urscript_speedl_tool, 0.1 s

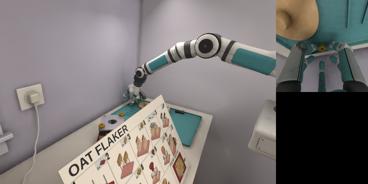R -29 446 1007, -26 91 33, -91 -34 21, 49, tips 0 -32 147, 31 -10 147, 19 27 147, -19 26 147, -31 -10 147. Base. Camera 1259, 1 36 93, 100 -4 0

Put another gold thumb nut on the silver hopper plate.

speedl(in_tool([0.000, 0.000, 0.000, 0.00, 0.00, 0.00]), a=5)
rq_move(191)
set_thumb([0.000, -0.062, 0.001])
set_index([0.077, -0.028, 0.002])
set_middle([0.022, 0.034, 0.001])
set_ring([0.000, 0.000, 0.000])
set_little([-0.031, -0.011, 0.001])
set_base([0.000, 0.000, 0.00])
